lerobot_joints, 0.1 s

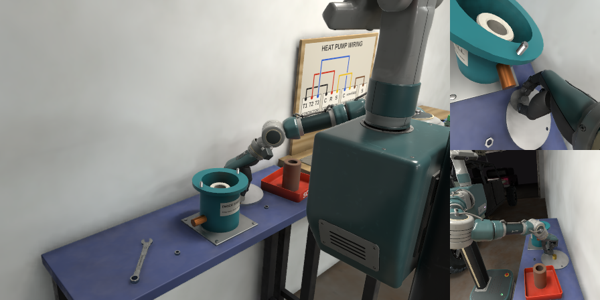R joints 85 60 -104 99 86 -35 -2, 560 -190 820, -1 0 -100, 74 67 -1, 26, tips 15 27 124, 23 68 126, 6 68 125, -10 40 66, -22 39 59. Torso joints 641. Camera -198 606 1407, 66 -65 -38, -69 -72 2
{"j1.pos": 84.6, "j2.pos": 59.8, "j3.pos": -104.1, "j4.pos": 99.0, "j5.pos": 85.6, "j6.pos": -35.3, "j7.pos": -2.5, "grip.pos": 27, "thumb_x.pos": 14.6, "thumb_y.pos": 26.9, "thumb_z.pos": 124.0, "index_x.pos": 23.4, "index_y.pos": 67.5, "index_z.pos": 125.6, "middle_x.pos": 6.1, "middle_y.pos": 67.5, "middle_z.pos": 125.3, "ring_x.pos": -10.0, "ring_y.pos": 40.1, "ring_z.pos": 65.8, "little_x.pos": -21.6, "little_y.pos": 39.1, "little_z.pos": 59.3, "t1.pos": 640.5}

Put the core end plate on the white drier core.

{"j1.pos": 84.4, "j2.pos": 59.9, "j3.pos": -104.1, "j4.pos": 98.9, "j5.pos": 85.5, "j6.pos": -35.1, "j7.pos": -2.6, "grip.pos": 27, "thumb_x.pos": 14.6, "thumb_y.pos": 26.5, "thumb_z.pos": 124.0, "index_x.pos": 23.4, "index_y.pos": 67.7, "index_z.pos": 125.6, "middle_x.pos": 6.0, "middle_y.pos": 67.5, "middle_z.pos": 125.3, "ring_x.pos": -9.9, "ring_y.pos": 40.4, "ring_z.pos": 66.5, "little_x.pos": -21.3, "little_y.pos": 39.1, "little_z.pos": 59.3, "t1.pos": 640.6}
